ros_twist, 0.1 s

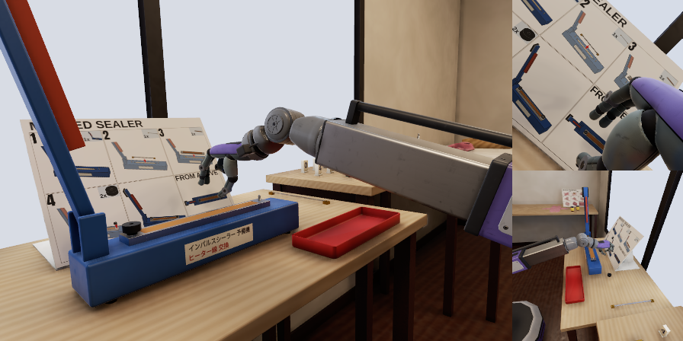R 897 120 103, 44 10 -89, 87 19 45, 42, tips 15 19 122, 24 76 123, 6 76 123, -9 31 78, -18 32 70. Base. Camera 275 528 236, 75 -65 -13, -66 -75 -4

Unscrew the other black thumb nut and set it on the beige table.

twist: {linear: {x: -0.057, y: 0.217, z: 0.050}, angular: {x: 0.22, y: 0.02, z: -0.40}}
gripper: {position: 0.042}
thumb: {thumb_x: 0.000, thumb_y: 0.000, thumb_z: 0.000}
index: {index_x: 0.000, index_y: 0.000, index_z: 0.000}
middle: {middle_x: 0.000, middle_y: 0.000, middle_z: 0.000}
ring: {ring_x: 0.000, ring_y: 0.000, ring_z: 0.000}
little: {little_x: 0.000, little_y: 0.000, little_z: 0.000}
cmd_vel: {linear: {x: 0.000, y: 0.000}, angular: {z: 0.00}}
